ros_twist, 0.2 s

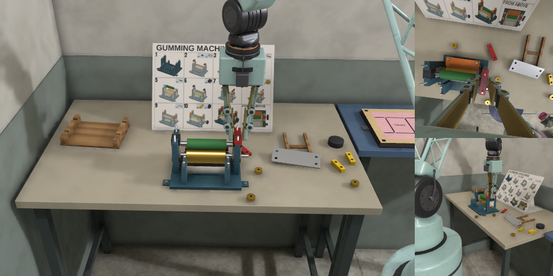R 396 -547 963, 0 0 -100, -100 0 0, 28. Base. Camera 468 509 1627, 1 -84 -55, -100 -2 1

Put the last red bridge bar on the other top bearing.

twist: {linear: {x: 0.000, y: -0.002, z: 0.039}, angular: {x: 0.00, y: 0.00, z: 0.02}}
gripper: {position: 0.028}
cmd_vel: {linear: {x: 0.000, y: 0.000}, angular: {z: 0.00}}
